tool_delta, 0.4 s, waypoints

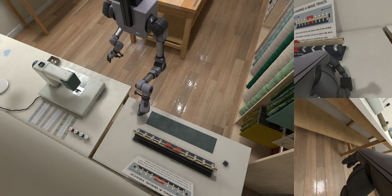R -413 1409 1227, 2 94 33, -94 13 -32, 96, tips 15 -12 123, 26 105 124, 5 106 125, -16 106 122, -40 102 103. L -128 1286 557, -36 93 -5, -10 2 100, 10, tips 13 -29 124, 22 -64 126, 5 -44 68, -11 -40 59, -27 -38 55. Base. Camera 2207, -5 88 47, 100 5 0

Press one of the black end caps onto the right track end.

R500500501500500500500t500500500i500500500r500500500 L526452500513447519490t506477493i498522492m500500497r500499498l500499497 B500501500
